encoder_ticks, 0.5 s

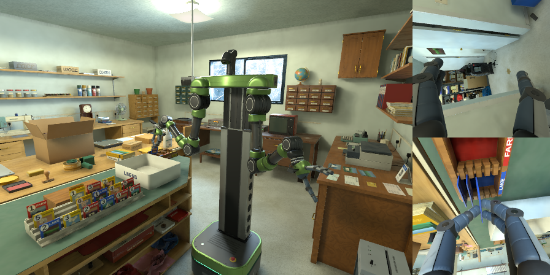R joints 93 7 126 21 -96 -166, 155 -630 128, 41 9 -91, -3 100 9, 0, tips 0 -9 145, 12 6 146, -12 7 146. L joints 56 0 133 0 -101 0, 369 636 196, 55 78 -31, -18 -25 -95, 126, tips 0 75 145, 12 -74 147, -12 -74 147. Torso joints 612. Base. Camera 1336 721 587, -80 -56 -22, -58 82 1
3106,2123,3478,2290,959,161,0,0,-9,145,12,6,146,-12,7,146,2680,2048,3557,2051,903,2044,126,0,75,145,12,-74,147,-12,-74,147,612,0,0,2048

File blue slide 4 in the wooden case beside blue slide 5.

3102,2110,3462,2280,986,142,0,0,0,141,12,-1,143,-12,1,143,2680,2048,3557,2052,903,2044,126,0,75,145,12,-74,147,-12,-74,147,612,0,0,2048
